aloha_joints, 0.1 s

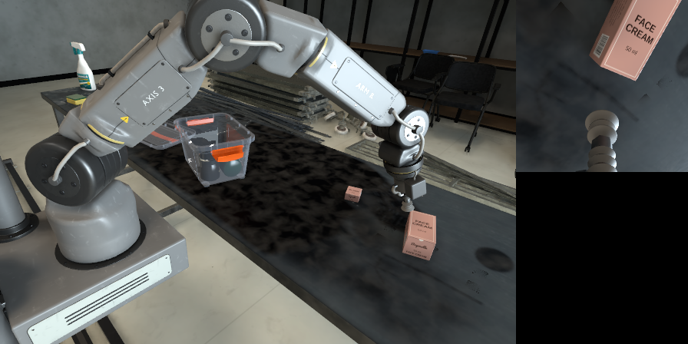R joints 51 43 21 83 -23 38 96, 552 -374 137, 26 -20 -94, 84 -44 32, 40. Torso joints 482. Base. Camera -54 -548 518, 61 63 -48, 73 -69 2
[0.896, 0.755, 0.364, 1.456, -0.405, 0.660, 1.679, 1.00, 0.482, 0.000, 0.000, 0.000]

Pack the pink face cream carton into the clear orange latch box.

[0.836, 0.944, 0.392, 1.168, -0.420, 0.870, 1.560, 1.00, 0.482, 0.000, 0.000, 0.000]
